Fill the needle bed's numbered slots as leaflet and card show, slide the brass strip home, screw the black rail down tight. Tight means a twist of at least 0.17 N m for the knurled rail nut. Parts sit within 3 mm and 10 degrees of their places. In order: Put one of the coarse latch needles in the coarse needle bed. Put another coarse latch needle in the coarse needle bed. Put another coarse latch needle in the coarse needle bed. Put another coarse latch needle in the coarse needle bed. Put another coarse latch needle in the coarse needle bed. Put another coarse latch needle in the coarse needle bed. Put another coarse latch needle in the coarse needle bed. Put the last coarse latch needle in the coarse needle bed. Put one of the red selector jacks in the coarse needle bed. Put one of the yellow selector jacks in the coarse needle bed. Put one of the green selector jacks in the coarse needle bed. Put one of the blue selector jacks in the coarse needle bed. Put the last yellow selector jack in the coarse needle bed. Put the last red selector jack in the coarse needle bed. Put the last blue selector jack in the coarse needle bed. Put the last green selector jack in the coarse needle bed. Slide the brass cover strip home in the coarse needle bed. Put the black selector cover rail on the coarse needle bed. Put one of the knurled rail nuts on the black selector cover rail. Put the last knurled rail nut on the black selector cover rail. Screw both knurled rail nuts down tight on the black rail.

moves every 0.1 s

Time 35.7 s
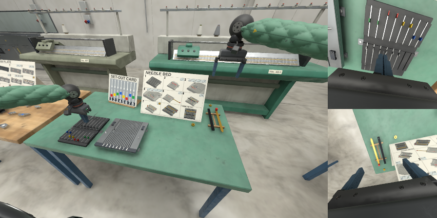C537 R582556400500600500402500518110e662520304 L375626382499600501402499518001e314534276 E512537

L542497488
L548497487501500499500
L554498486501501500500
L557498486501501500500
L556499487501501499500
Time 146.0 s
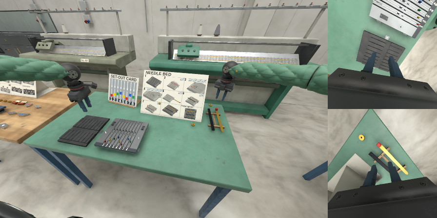C537 R601609427500600499571500429032e656533314 L386600381500600500499500400036e324503278 E512537

R507517508501541500500e489507512
R507517507501540499500
R507516507500540499500
R506516507500541500500
R506517506500538500500
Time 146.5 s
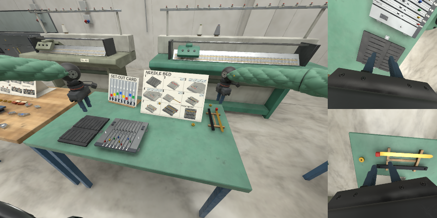C537 R604618432500600499505499400032e653535317 L386600381500600500499500400036e324503278 E512537

R507523507500528500500
R507529507501516500500
R506528506501507500500
R504524503e489515511
R502515501
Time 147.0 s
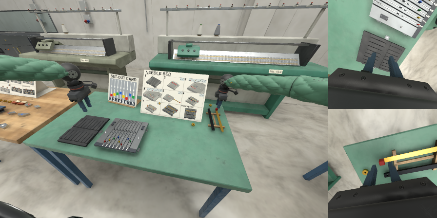C537 R606632435500600500484500401032e650541320 L386600381500600500499500400036e324503278 E512537

R501509499
R501504498
hold
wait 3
R501498498 L500497498
R501497498
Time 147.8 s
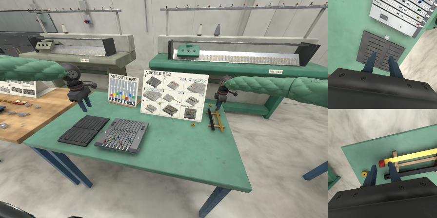C537 R607634435500600500484500401032e650542320 L386600381500600500499500400036e324503278 E512537

hold
R501498498
hold
hold
R501505500
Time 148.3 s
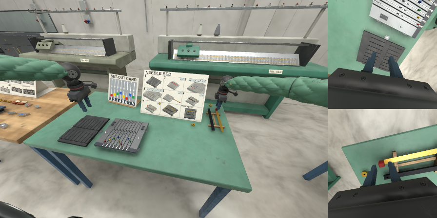C537 R607634435500600500484500401032e650542320 L386599381500600500499500400036e324503278 E512537

R501512501
R500513500
R501508499500500500468
R501503499
hold
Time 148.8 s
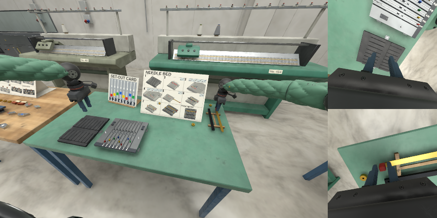C537 R607639435500600500484500401017e649545321 L386599381500600500499500400036e324503278 E512537

hold
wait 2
R501498498
R501492498
R500484498
R499472497
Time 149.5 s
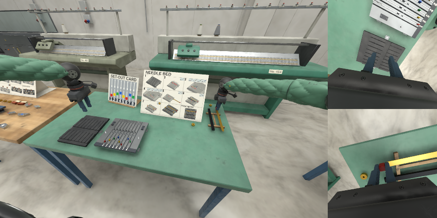C537 R607636435500600500484500401016e650544321 L386599381500600500499500400036e324503278 E512537

R498465493
R493467480
R487478466
R483489458e514491485
R480496455499499501500e513492485
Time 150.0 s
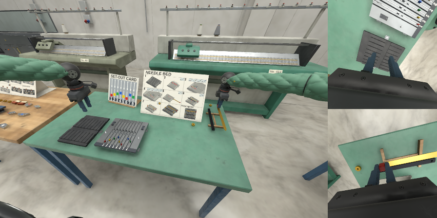C537 R602624423500600501484501401016e657535313 L386599381500600500499500400036e324503278 E512537

R474499459499491501500
R466500464499481500500
R457499468500471500500
R451499468499463500500 L500498498
R448499464499459500500e490501511
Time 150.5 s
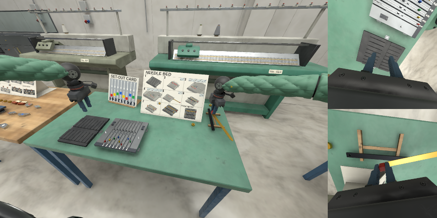C537 R583624405500600500522500402016e660533310 L386599381500600500499500400036e324503278 E512537

R448499459499458501500e490498510
R450498455500458501500
R453499452500459501500
R454499448500459500500
R457499447499459500500e491501510
